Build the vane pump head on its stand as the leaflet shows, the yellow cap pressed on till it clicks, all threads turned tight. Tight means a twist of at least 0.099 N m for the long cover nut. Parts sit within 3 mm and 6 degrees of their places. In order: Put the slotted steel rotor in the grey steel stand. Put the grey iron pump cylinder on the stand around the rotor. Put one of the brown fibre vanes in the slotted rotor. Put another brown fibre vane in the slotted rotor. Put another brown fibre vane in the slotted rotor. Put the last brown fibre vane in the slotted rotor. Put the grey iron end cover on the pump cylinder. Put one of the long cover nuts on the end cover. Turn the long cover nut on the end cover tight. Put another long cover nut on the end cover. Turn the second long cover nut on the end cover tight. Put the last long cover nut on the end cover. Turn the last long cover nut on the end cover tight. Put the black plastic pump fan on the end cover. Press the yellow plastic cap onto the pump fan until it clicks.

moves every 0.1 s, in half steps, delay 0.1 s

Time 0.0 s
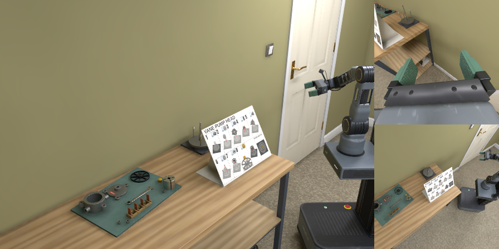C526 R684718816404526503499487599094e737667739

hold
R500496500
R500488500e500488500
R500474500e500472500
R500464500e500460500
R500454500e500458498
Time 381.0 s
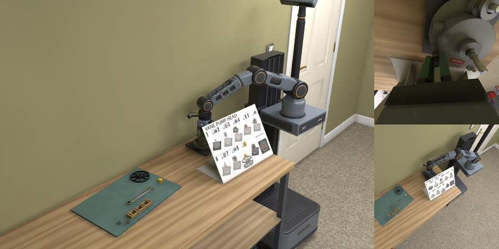C526 R520752727501600500540500592013e592673760

hold
R500500500500508500500
R500500500500544500500
R500500500500584500500
R500500500500604500500
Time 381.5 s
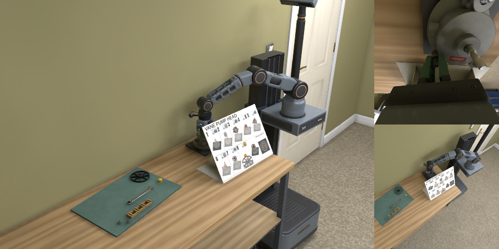C526 R520752727501600500559500581012e592673760

R501500501500608500500
R501500501499608499500
R501500501499608499500
R501500501499608499500
R501500501500606500500
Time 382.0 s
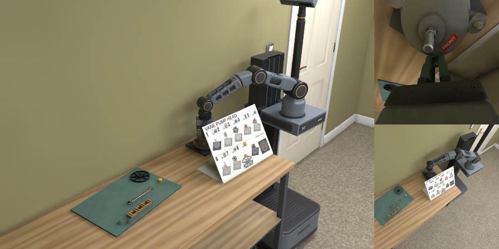C526 R520752726501600500600499493012e592673760

R501500501500606497500
R501500501500608497500
R501500501500608500500
R501500501500608500500
R501500501499608499500
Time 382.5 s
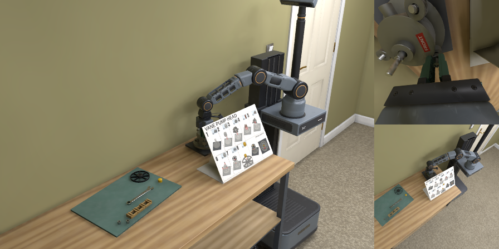C526 R520752727500600500548500412012e592673760

R503498500499608499500
R503498500499608499500
R503498500499608499500
R503498500499608499500
R503498500499608499500
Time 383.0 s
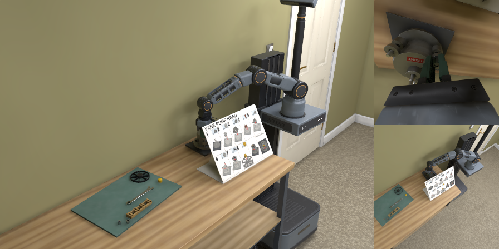C526 R520752727500600500451500413012e592673760

R503498500499606499500
R503498500499608499500
R501498499499608499500
R501498499499604499500
R500500500500496500500
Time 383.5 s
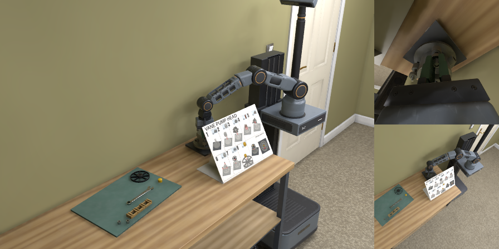C526 R520752727501600500400501494012e592673760

hold
hold
hold
hold
R500500500500508500500
R500500500500516500500
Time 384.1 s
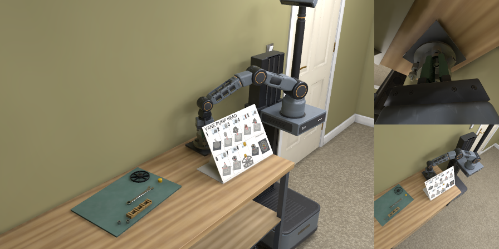C526 R520752727501600500401501483012e592673760

R500500500500514500500
hold
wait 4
R500502500
hold
hold
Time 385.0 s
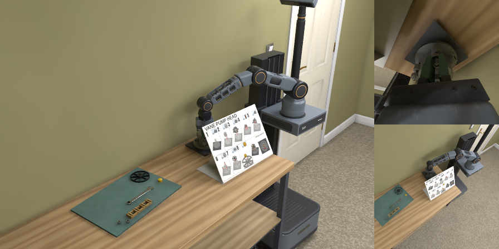C526 R520752727501600500400501490012e592673760

R500502500500534500500
R500502500500562500500
R500502500500548500500
hold
hold
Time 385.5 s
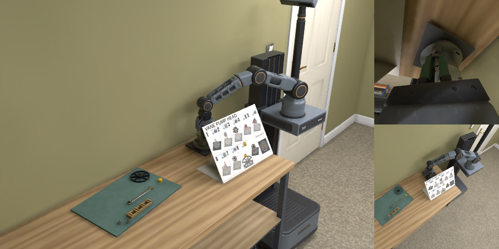C526 R520752727501600500402501520013e592673760

hold
R500502500500500500511
hold
hold
hold
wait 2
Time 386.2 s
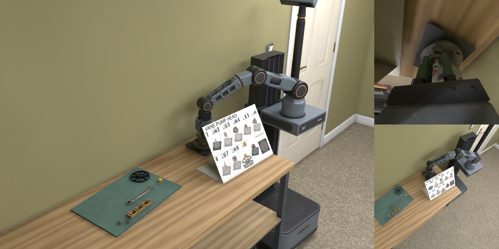C526 R520753727501600500402501520024e592673760

R500498500
hold
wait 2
R500476500
R503450500
R513424504
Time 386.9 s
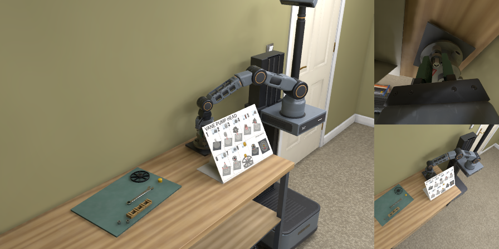C526 R520751727501600500402501520024e592672760

R523410509
R537398509500496503500
R548394506498492507500
R555398499498486510500
R558408494496480513500
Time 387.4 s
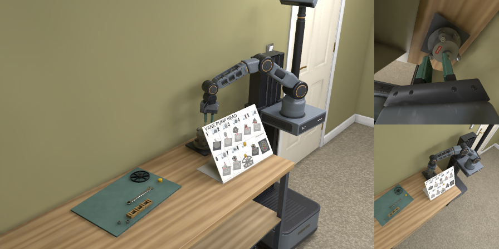C526 R527726728498600499402498517024e603654764

R561422482494472517500
R564434474495466521500
R568446464494460525500
R571456456493454530500
R576466446491448534500
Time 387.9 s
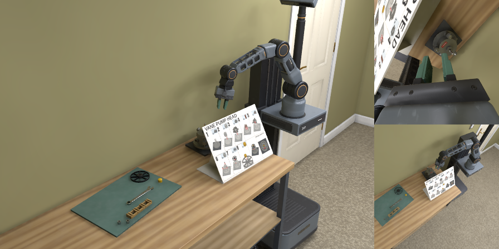C526 R544706723481598491402480490024e624636769

R577476439490444538500
R579486432490440541500
R579496432490440541500
R564522443491450531500
R544546460493466521500
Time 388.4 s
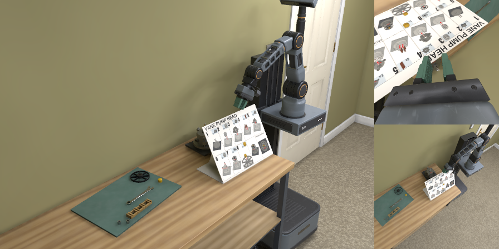C526 R565701706459585466433447448024e644628777

R523556478497482511500
R509548492499492504500
R503528497
R500510500
hold
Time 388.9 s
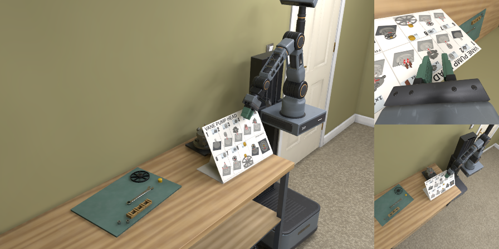C526 R571712701457579456449438440024e643628775

hold
B503500500
B510500499
B522500498
B533500496
